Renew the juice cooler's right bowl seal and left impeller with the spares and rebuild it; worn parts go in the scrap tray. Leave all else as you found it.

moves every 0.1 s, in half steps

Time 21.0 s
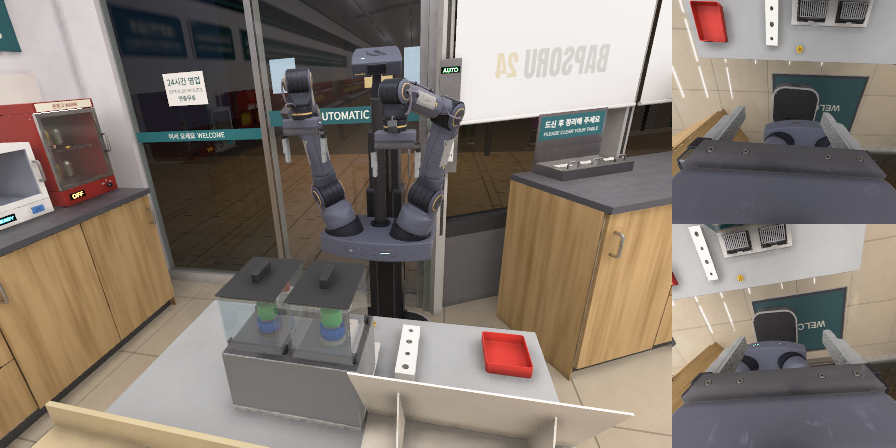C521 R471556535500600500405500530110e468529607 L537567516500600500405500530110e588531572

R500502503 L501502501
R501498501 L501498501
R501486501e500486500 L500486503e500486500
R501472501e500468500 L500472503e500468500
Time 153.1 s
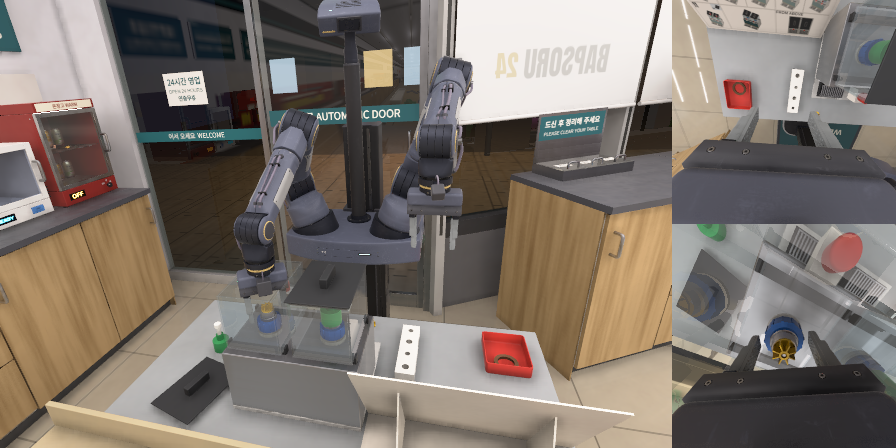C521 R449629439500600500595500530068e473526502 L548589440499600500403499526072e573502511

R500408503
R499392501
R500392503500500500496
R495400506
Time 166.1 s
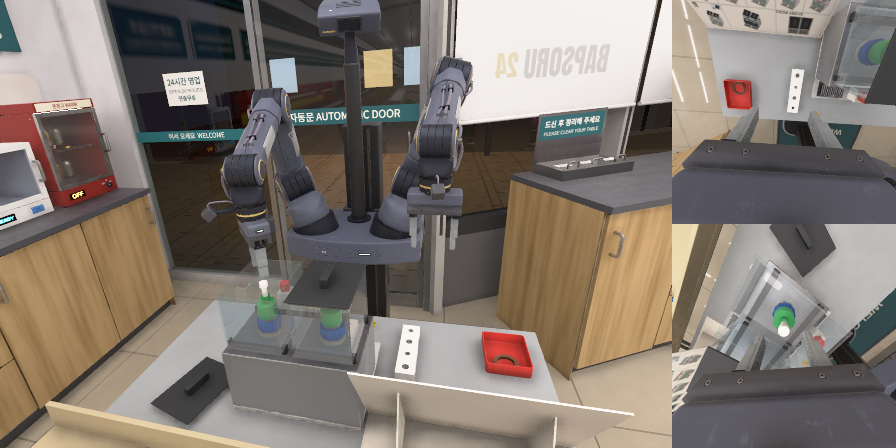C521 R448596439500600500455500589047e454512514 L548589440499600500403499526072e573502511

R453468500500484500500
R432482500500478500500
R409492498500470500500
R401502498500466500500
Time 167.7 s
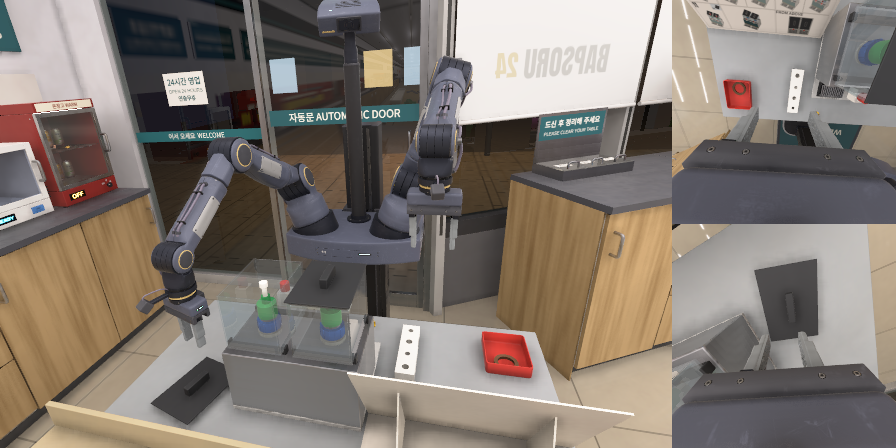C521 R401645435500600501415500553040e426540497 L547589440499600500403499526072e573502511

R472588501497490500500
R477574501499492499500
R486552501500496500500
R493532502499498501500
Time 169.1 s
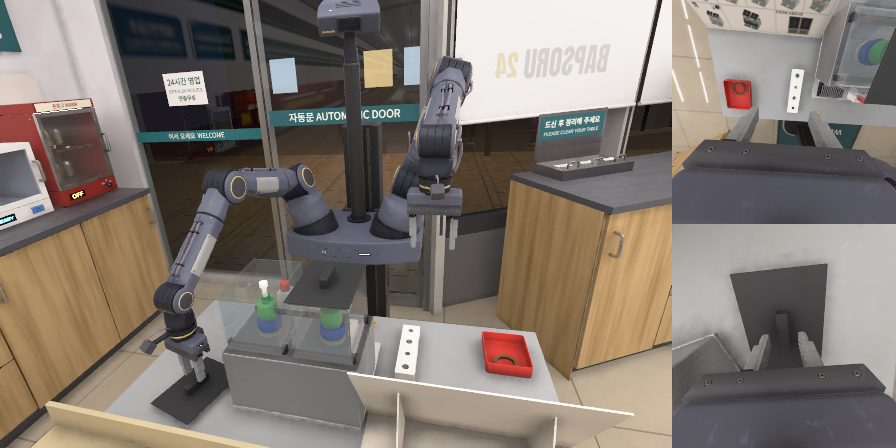C521 R397671435500600500413500549040e421559492 L547589440499600500403499526072e573502511

R500546503
R500530503
R502518504
R503508503
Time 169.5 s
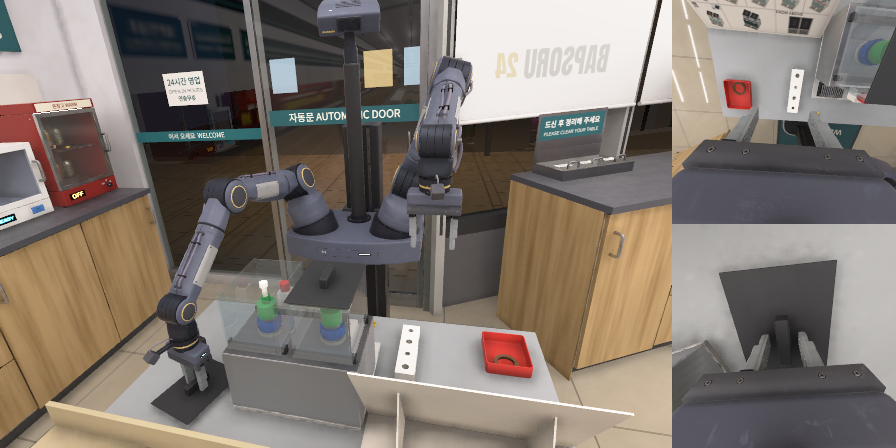C521 R397677435500600500413500549040e420565490 L548589440499600500403499526072e573502511

hold
hold
R500500503500500500460
hold
hold
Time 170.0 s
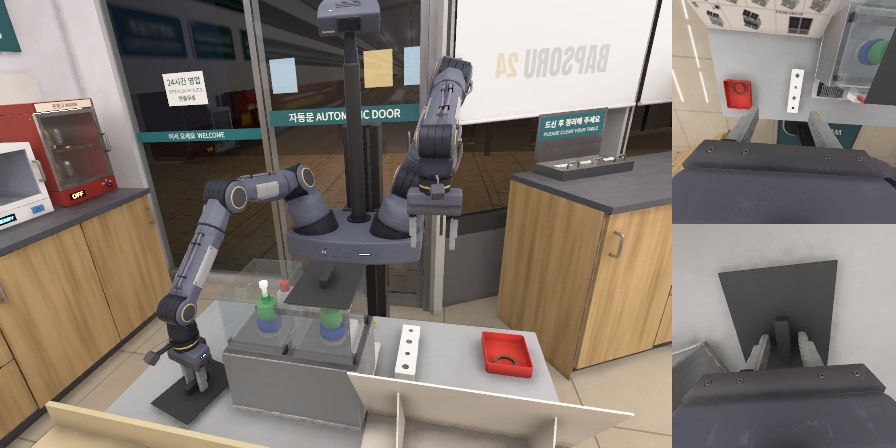C521 R397677435500600500413500549040e420566490 L548589440499600500403499526072e573502511

hold
hold
hold
hold
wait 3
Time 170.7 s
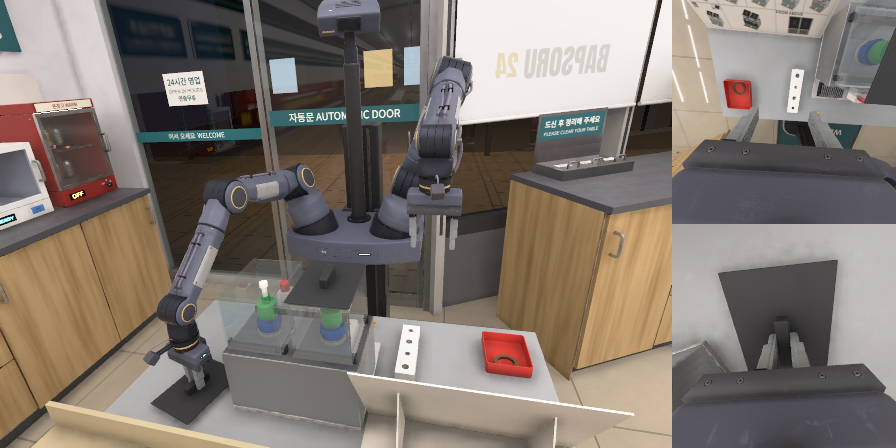C521 R397677435500600500413500549017e420566490 L548589440499600500403499526072e573502511

R502482504
R503460503
R504428501500498500500
R509406502e519444506
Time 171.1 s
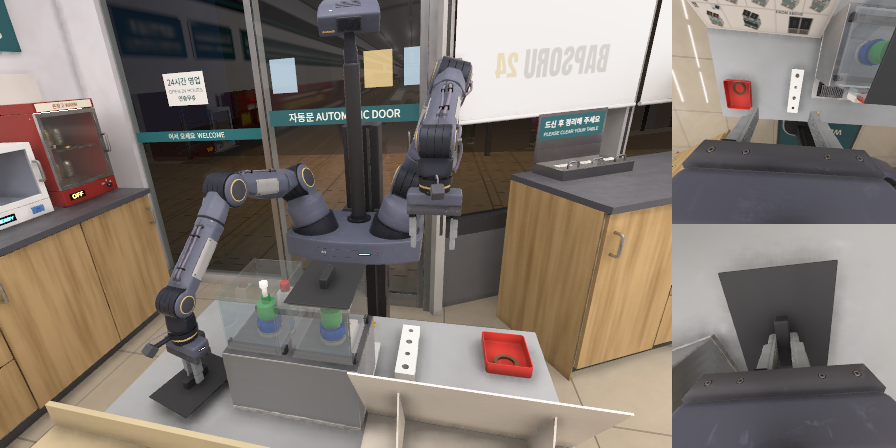C521 R397670435500600500412500548017e421559492 L547589440499600500403499526072e573502511

R511388502e520432513
R513388504500498500500
R513386504
R513388504
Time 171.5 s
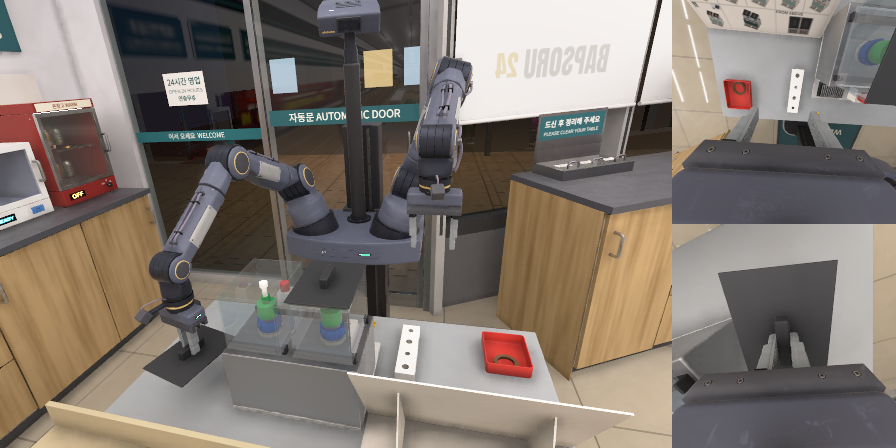C521 R400646435500600500412500547017e425542497 L548589440499600500403499526072e573502512

R513386504500498500500
R513390504
R514390502
R514390502500498500500
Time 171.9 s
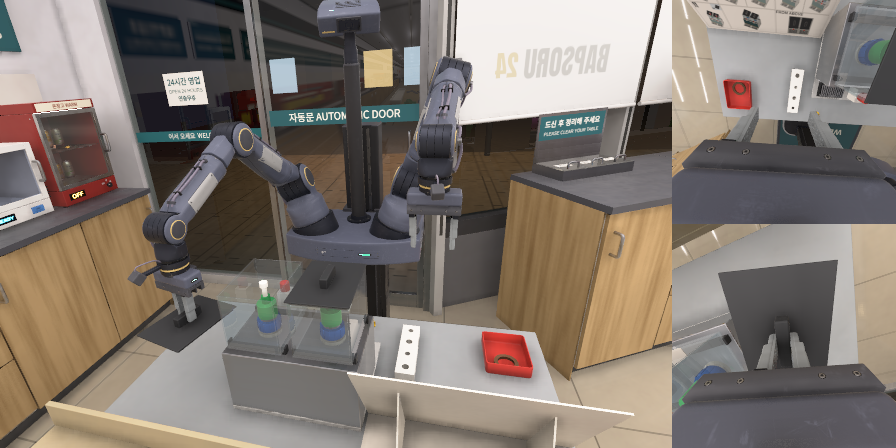C521 R402622435500600500411500546017e428529504 L547589440499600500403499526072e573502511

R513392504
R516392504500498500500
R528398505500496500500
R545414504500494500500
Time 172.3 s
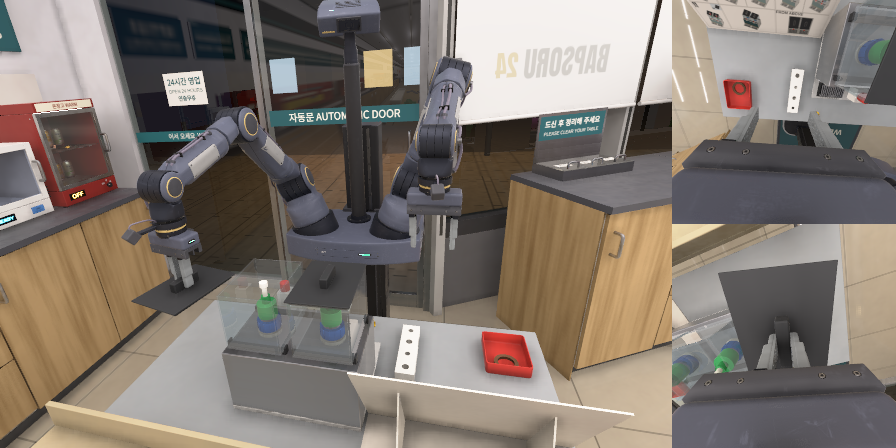C521 R406600436500600500411500545017e431521510 L547589440499600500403499526072e573502511

R568436506500490500500
R584460507500488500500
R598482509500486500500
R607498511500484500500
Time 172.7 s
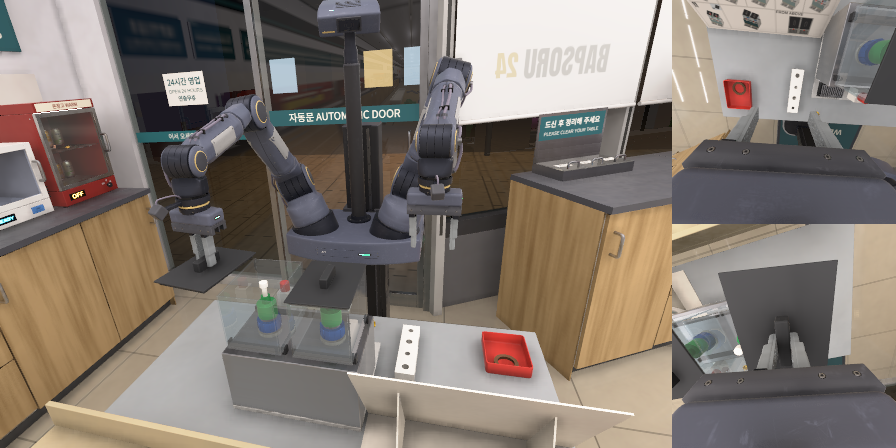C521 R423590437500600500407500537017e438515514 L548589440499600500403499526072e573502511

R608508510500484500500
R604510509501486499500
R588508508501488499500
R565506509500490500500
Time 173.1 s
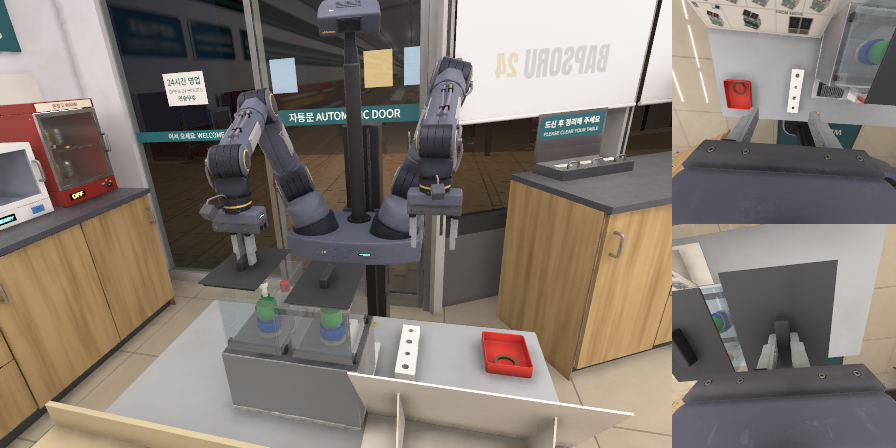C521 R444592438500600500404500527017e445512516 L548589440499600500403499526072e573502511

R538508506
R519512503500498500500
hold
hold
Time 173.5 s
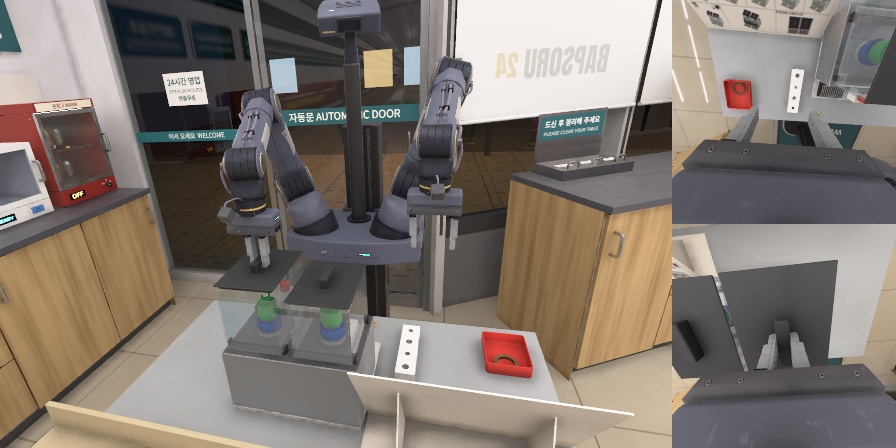C521 R450594438500600500403500524017e447512515 L548589440499600500403499526072e573502511

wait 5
R499500504
hold
hold
hold
R500508503
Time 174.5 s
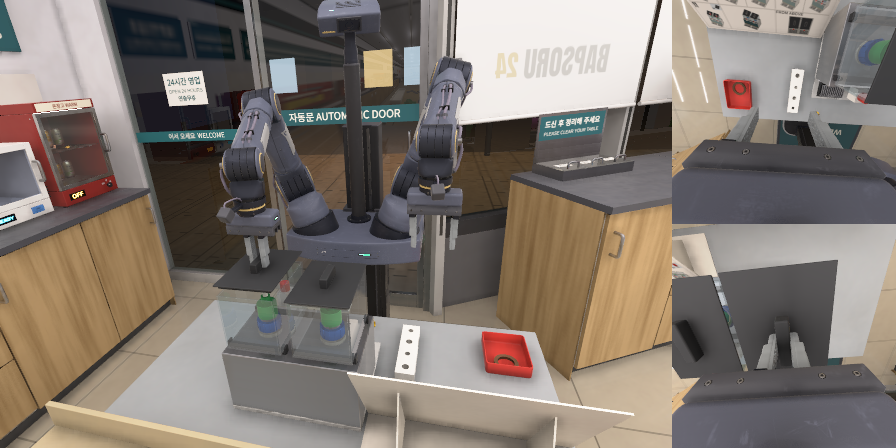C521 R449594439500600500403500524017e447512515 L548589440499600500403499526072e573502511

R502518504
R502524504
R500522503
R500518503
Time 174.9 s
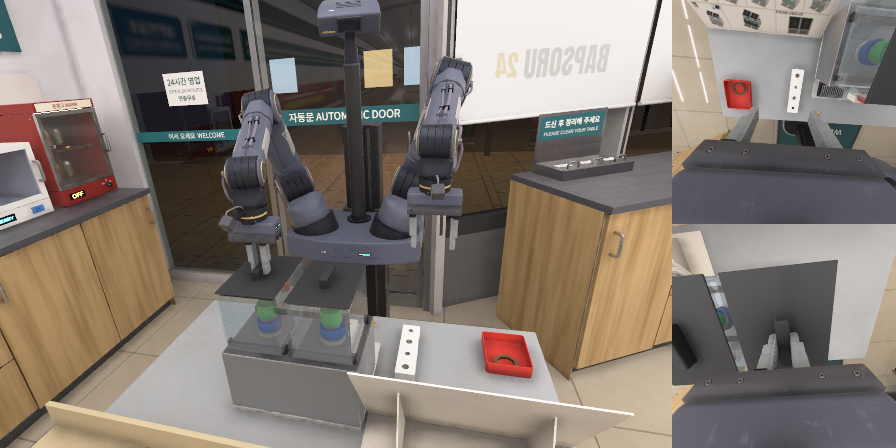C521 R450599439500600500403500524017e447513514 L548589440499600500403499526072e573502511

R500514503
R500508503
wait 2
R500504503500500500523
hold
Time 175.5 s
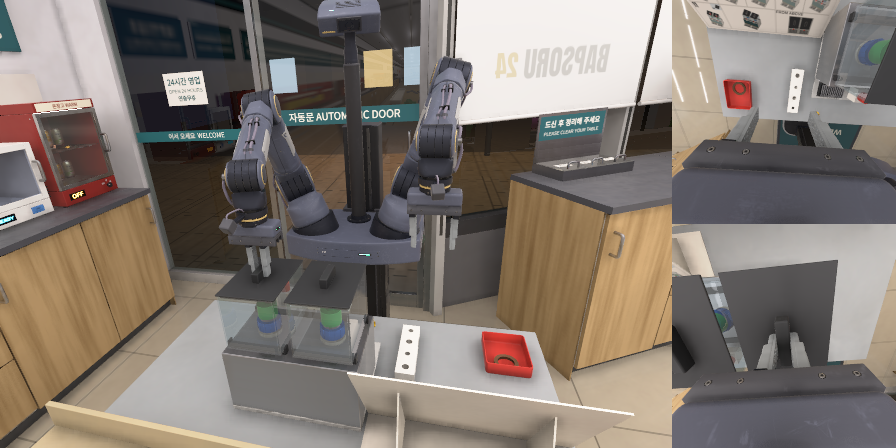C521 R450600439500600500403500524017e447513514 L548589440499600500403499526072e573502511

hold
hold
hold
hold
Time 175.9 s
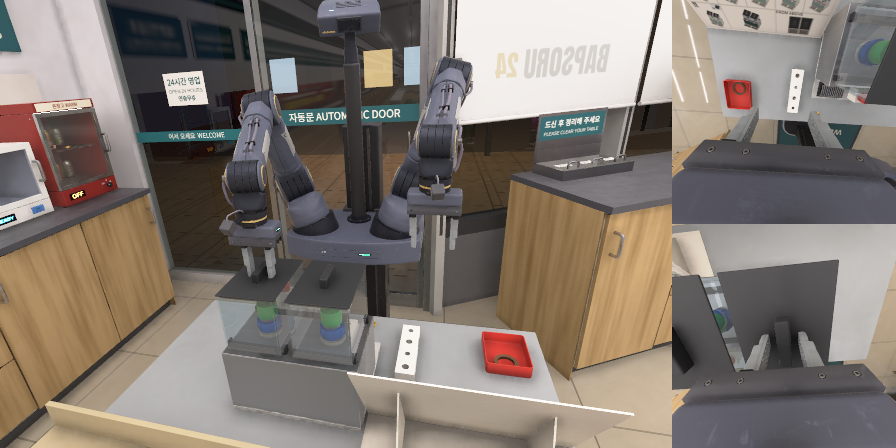C521 R450600439500600500403500524040e447513514 L548589440499600500403499526072e573502511

R502490504
R502474504
R503460503
R507452501
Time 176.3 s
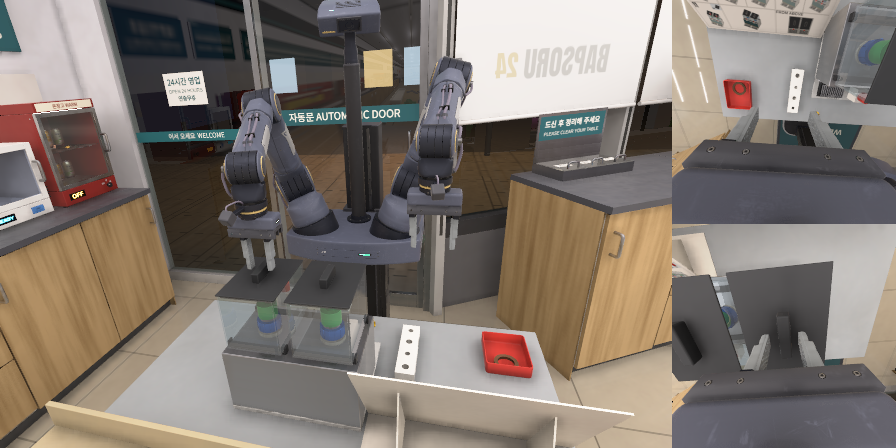C521 R450594439500600500403500524040e447512515 L548589440499600500403499526072e573502511

R525458496
R551470489
R577480484
R593480479
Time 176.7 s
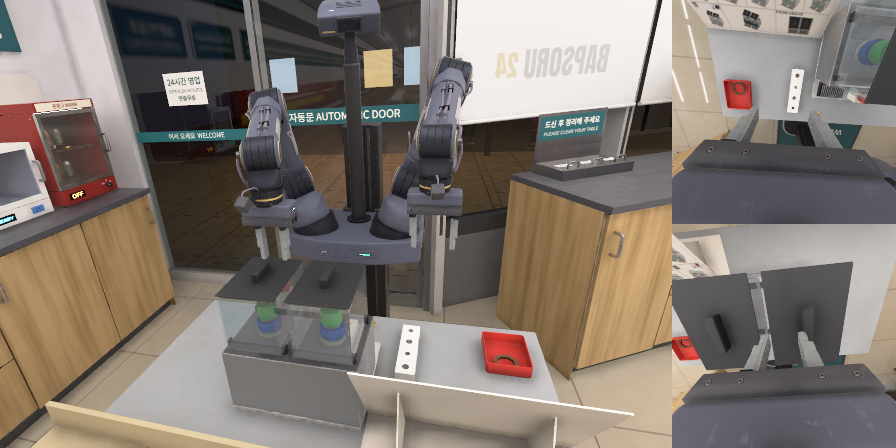C521 R462588436500600500403500524040e452512514 L548589440499600500403499526072e573502511

R602480477
R604478476
R593482479
R573486486
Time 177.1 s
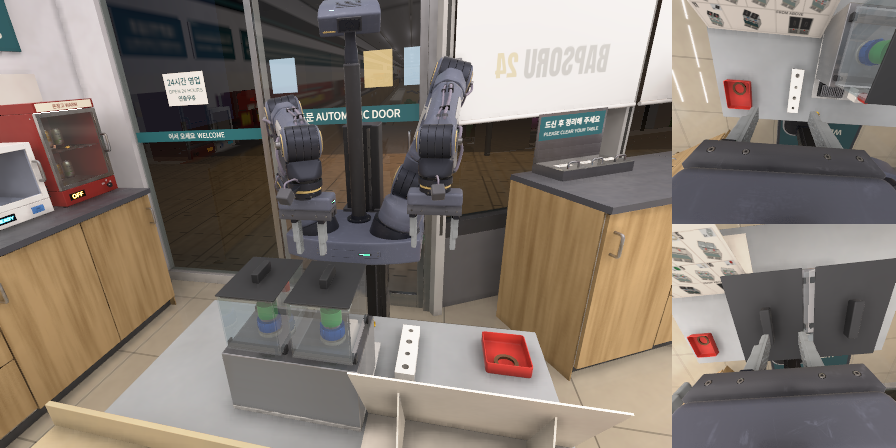C521 R483583430500600500403500524040e463517508 L548589440499600500403499526072e573502511

R552492491
R528500496
R510504501
hold
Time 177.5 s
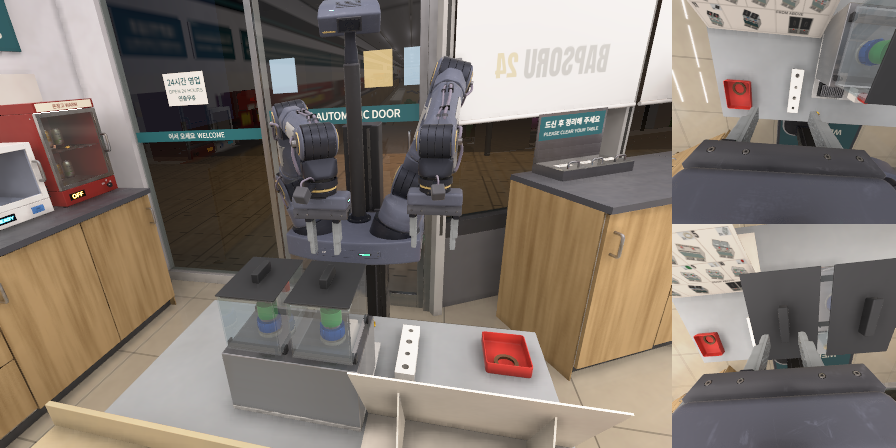C521 R489583429500600500403500524040e467520506 L548589440499600500403499526072e573502511

hold
hold
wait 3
R497512503
R497526503
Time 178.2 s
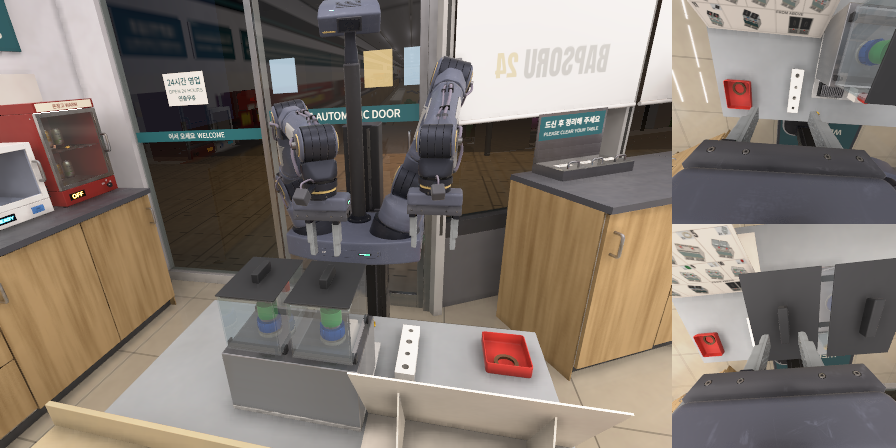C521 R488585429500600500403500524040e467520506 L548589440499600500403499526072e573502511

R497546503
R499558501
R499558504
R499546504
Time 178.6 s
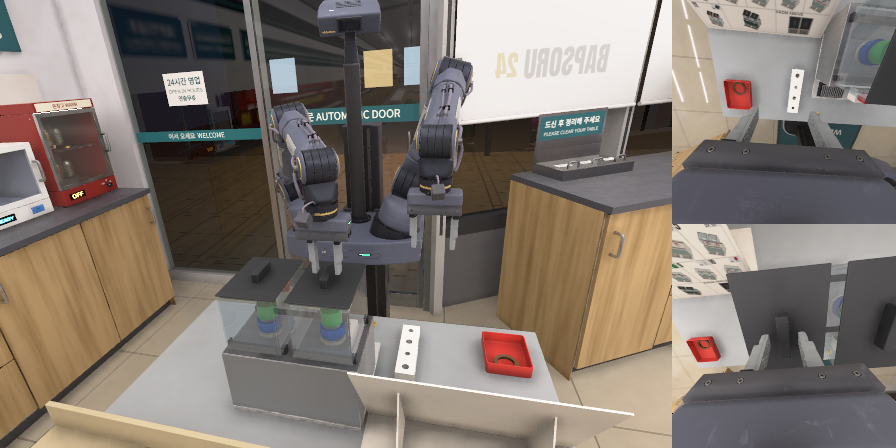C521 R488596429500600500403500524040e467522505 L548589440499600500403499526072e573502511

R499530504
R500520503e508514488
R500510503
hold
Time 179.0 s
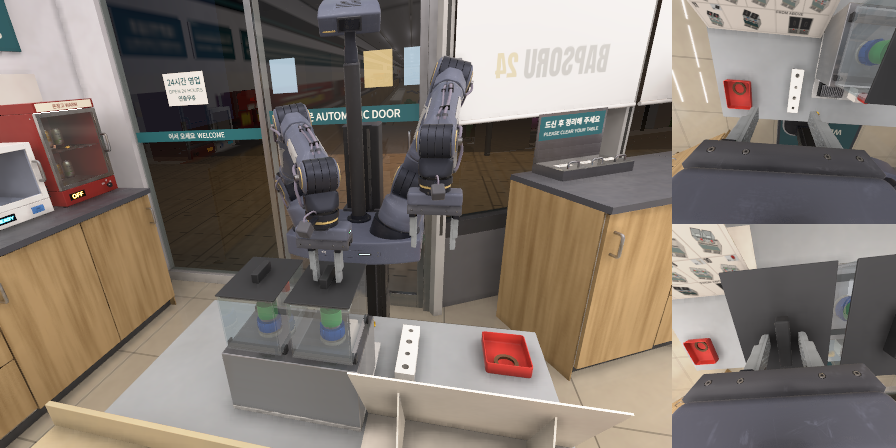C521 R488600429500600500403500524040e468522504 L548589440499600500403499526072e573502511

hold
R499500504500500500460
hold
hold
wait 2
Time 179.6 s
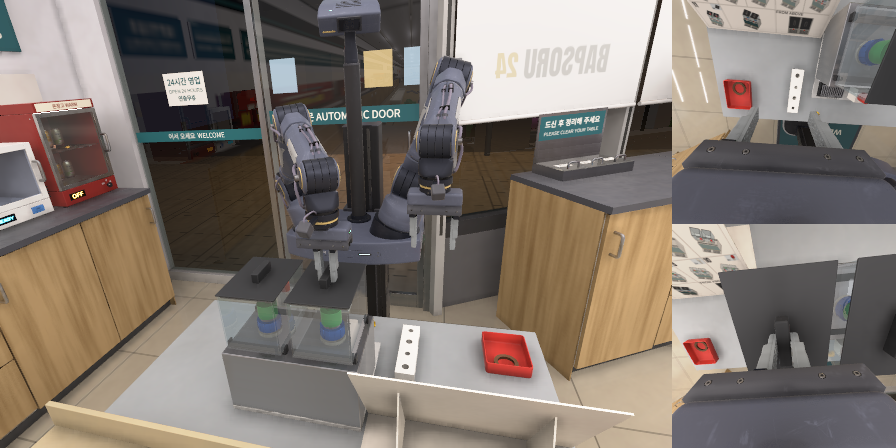C521 R488600429500600500403500524017e468522504 L548589440499600500403499526072e573502511

hold
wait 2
R499484504
R497466503
R485448505
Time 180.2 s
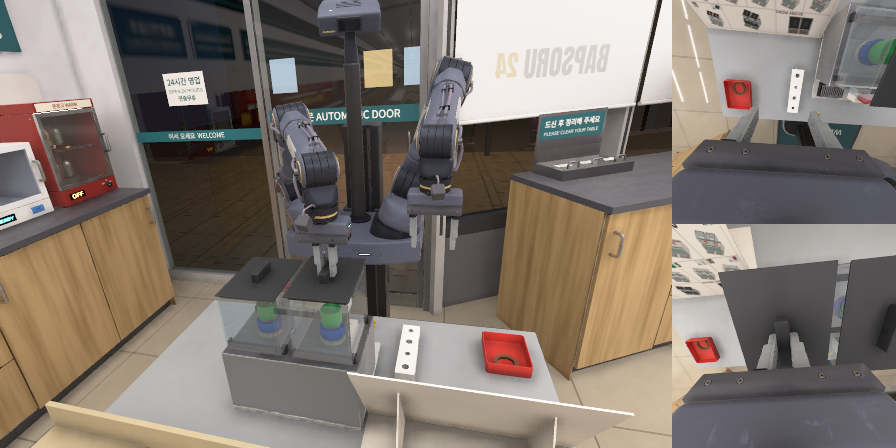C521 R488595429500600500403500524017e468522505 L548589440499600500403499526072e573502511

R468442506
R439444507
R418454509
R401464510
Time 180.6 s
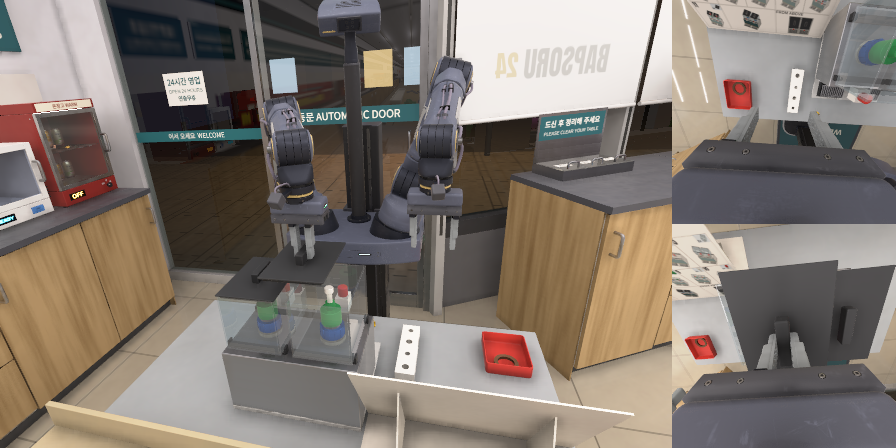C521 R474584429500600500403500524017e462518508 L548589440499600500403499526072e573502511

R394472511
R389484512
R389494512
R389500512
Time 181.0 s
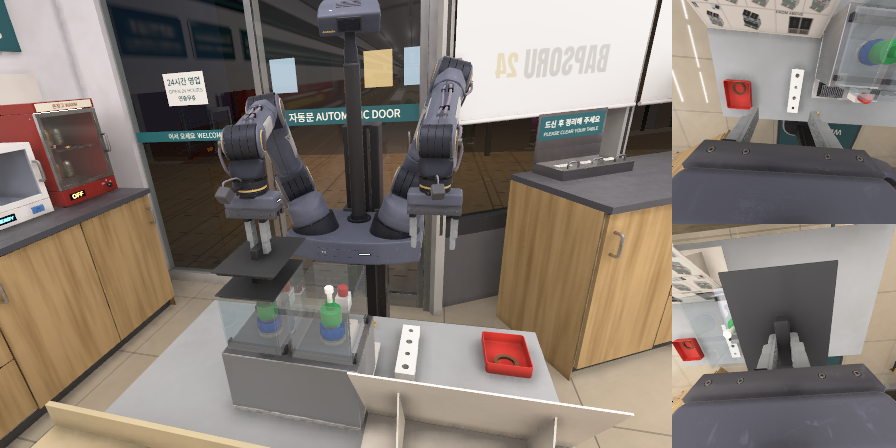C521 R451582431500600500403500524017e451515511 L548589440499600500403499526072e573502511

R391500511
R390500510
R393504510
R391512511
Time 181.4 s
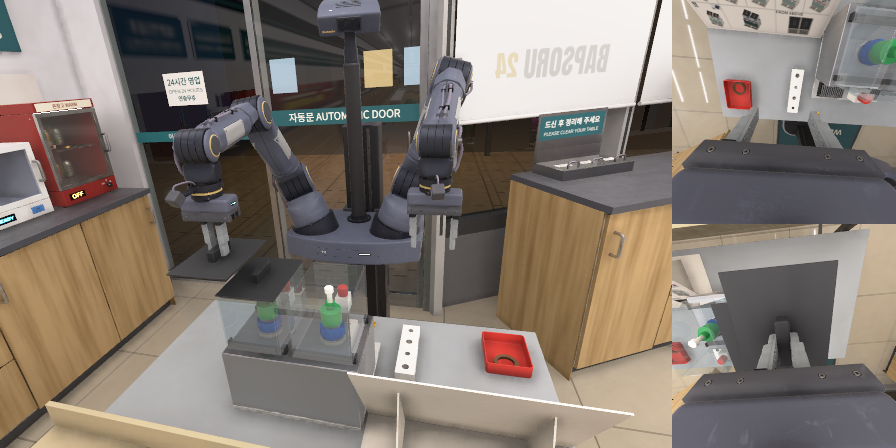C521 R427582432500600500403500524017e441516511 L548589440499600500403499526072e573502511

R398522510
R413538509
R431556507
R455576507
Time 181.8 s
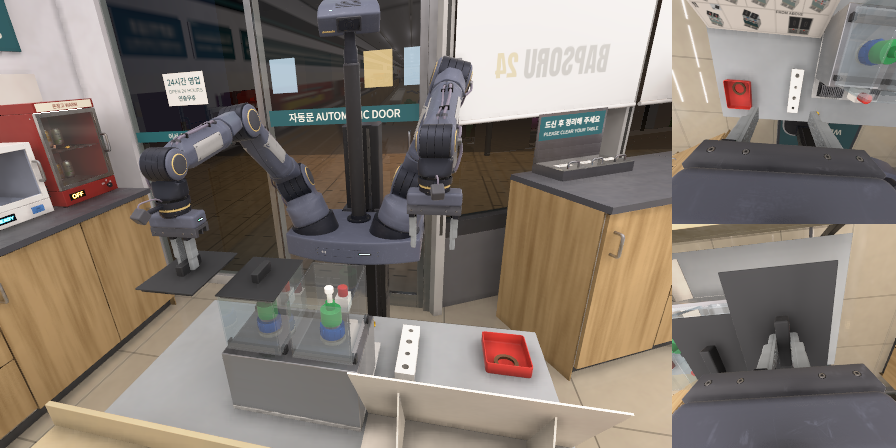C521 R410592433500600500403500524017e432520510 L547589440499600500403499526072e573502511

R476590505
R485602505
R489606503
R490606505
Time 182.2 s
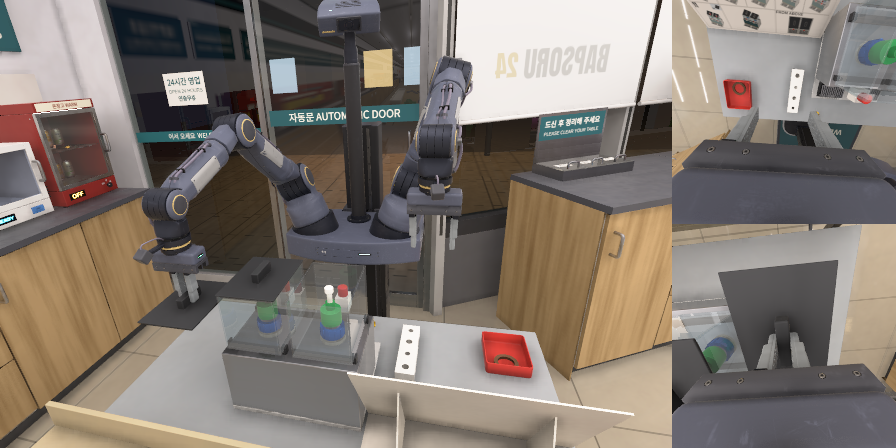C521 R406614433500600500403500524017e429526506 L548589440499600500403499526072e573502511

R490610505
R489606503
R489606503
R489606503
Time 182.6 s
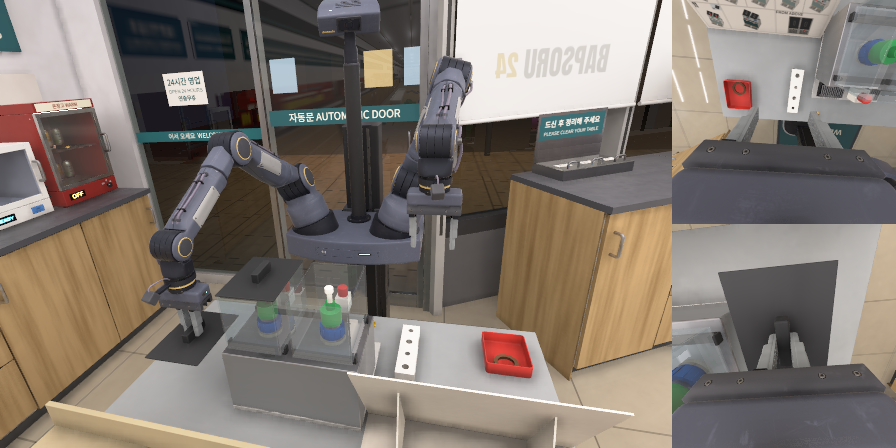C521 R404637434500600501403500524017e426536500 L548589440499600500403499526072e573502511

R489606503
R490608505
R490608505
R490602502
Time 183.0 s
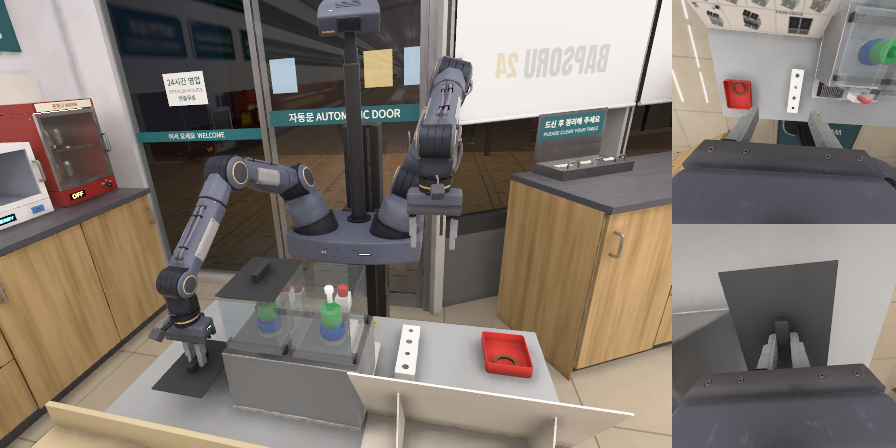C521 R402661434500600501403500524017e423551493 L547589440499600500403499526072e573502511

R492592503
R496576504
R497552503
R501532501
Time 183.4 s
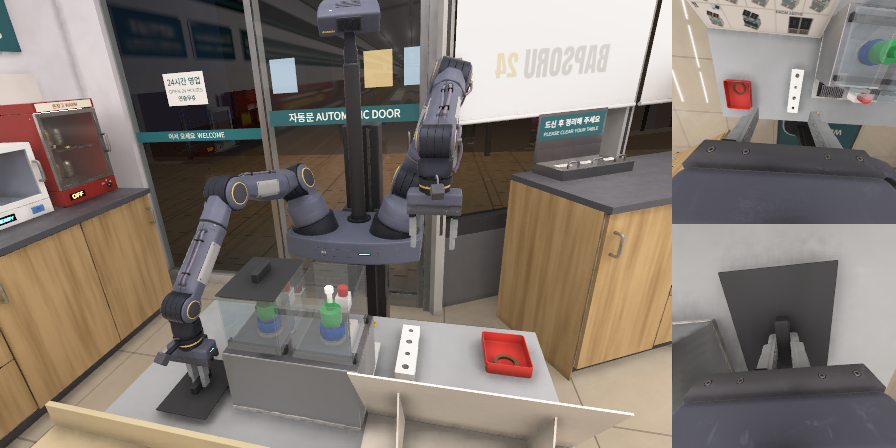C521 R400675434500600500403500524017e421563490 L547589440499600500403499526072e573502511

R503522503497500500523
R501510501
R500502503500500500500
hold
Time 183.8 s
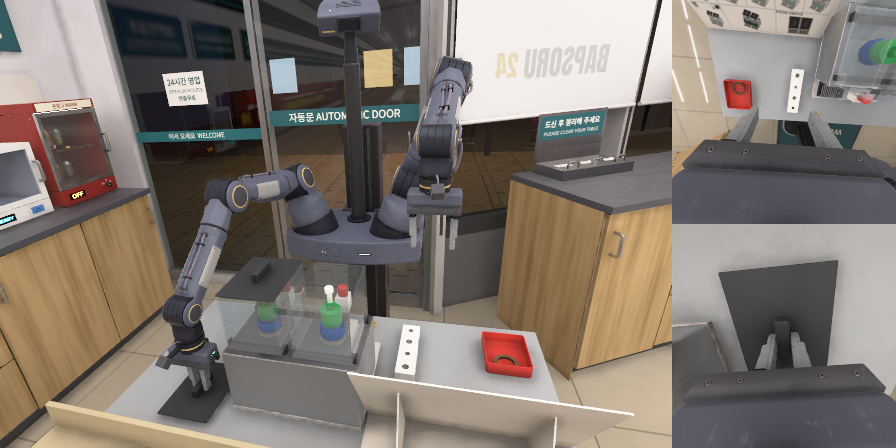C521 R401677434500600500403500524027e421566490 L548589440499600500403499526072e573502511

hold
hold
hold
hold
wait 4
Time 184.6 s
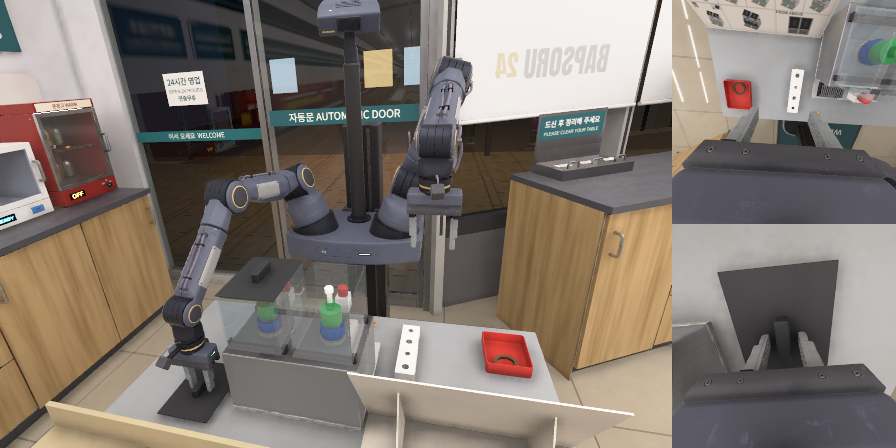C521 R401678434500600500403500524040e421566490 L548589440499600500403499526072e573502511

R503482503
R503460503500500500524
R504428501
R510406504
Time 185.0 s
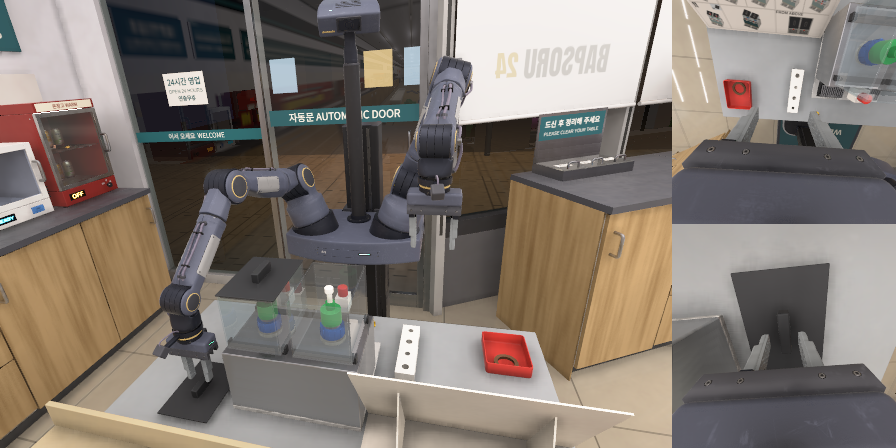C521 R401667434500600500403500524040e422559491 L547589440499600500403499526072e573502511

R517390502
R521392503e525436515
R523390502
R524390500
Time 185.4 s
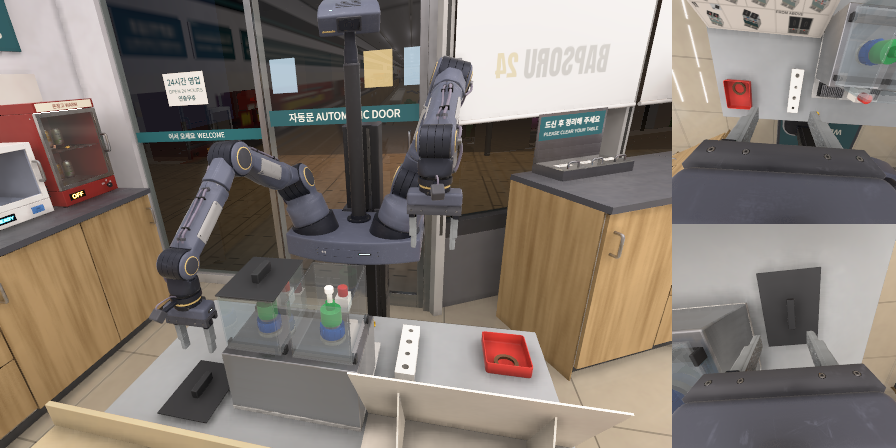C521 R406643434500600500403500524064e426542496 L548589440499600500403499526072e573502511

R523390502
R523388502
R523388502
R523390502
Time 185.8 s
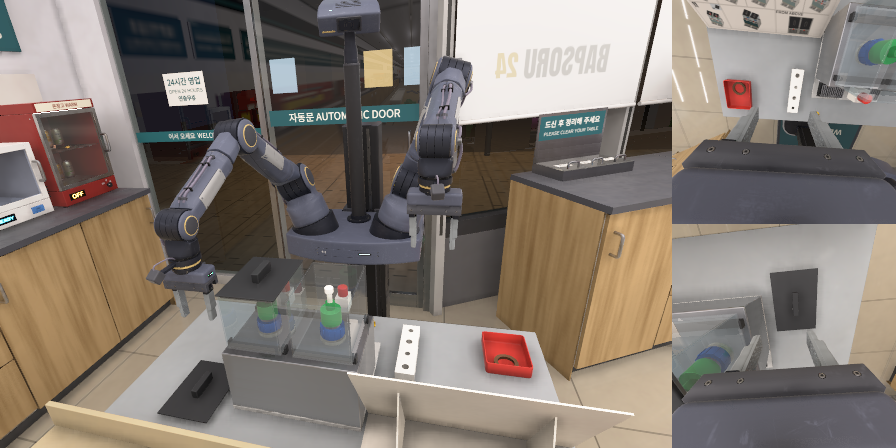C521 R410620433500600500403500524064e430529503 L548589440499600500403499526072e573502511

R523390502
R524392500
R528396502
R537408501
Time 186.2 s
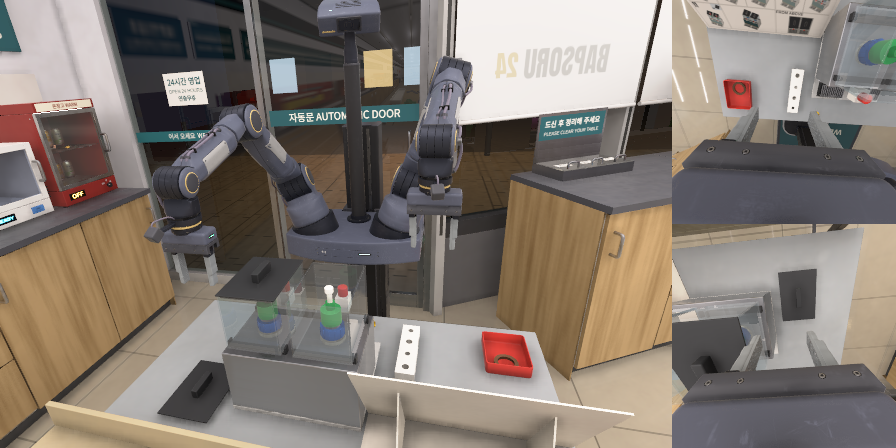C521 R416597433500600500403500524064e434521509 L548589440499600500403499526072e573502511

R557424498
R578444498
R595464498
R606478497
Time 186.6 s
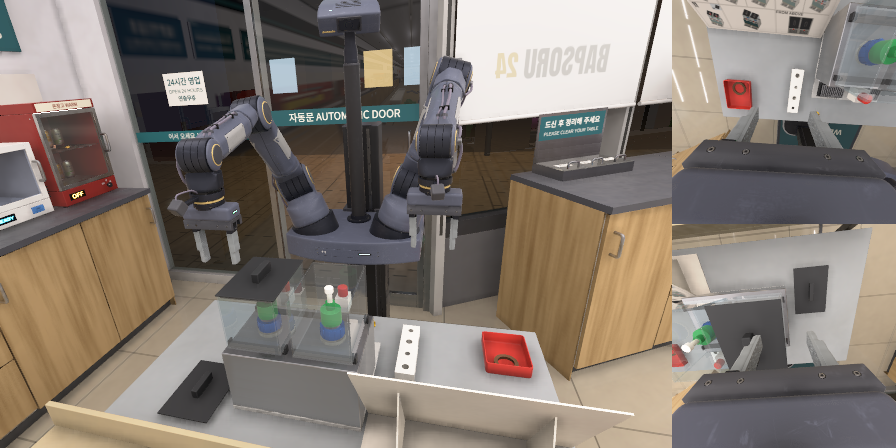C521 R433586432500600500403500524064e441516511 L548589440499600500403499526072e573502511

R613490495
R613498495
R614504494
R610506496
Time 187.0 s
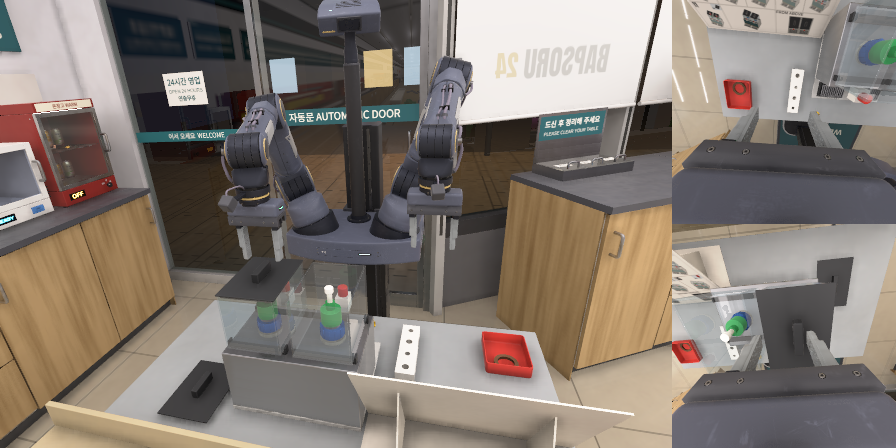C521 R457586430500600500403500524064e451516510 L548589440499600500403499526072e573502511

R610512496
R609520497
R603528497
R592532498
